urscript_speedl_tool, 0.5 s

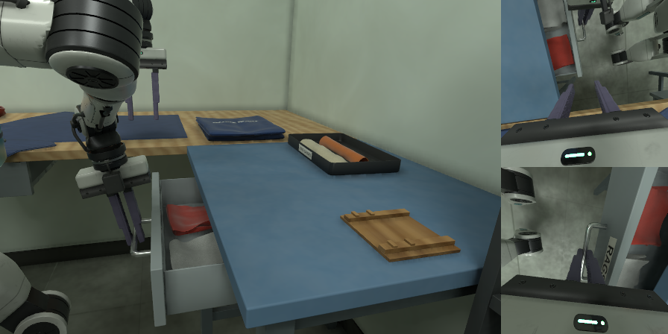R -236 366 621, 19 98 5, 94 -19 27, 12. L -273 145 853, 3 99 -10, -97 0 -25, 51. Base. Camera 1087, 1 31 95, 100 -3 0

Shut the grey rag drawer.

speedl(in_tool([-0.001, 0.102, 0.020, -0.16, 0.00, 0.00]), a=5) # right
rq_move(255) # right
speedl(in_tool([0.000, 0.000, 0.000, 0.00, 0.00, 0.00]), a=5) # left
rq_move(154) # left
set_base([0.000, 0.000, 0.000])
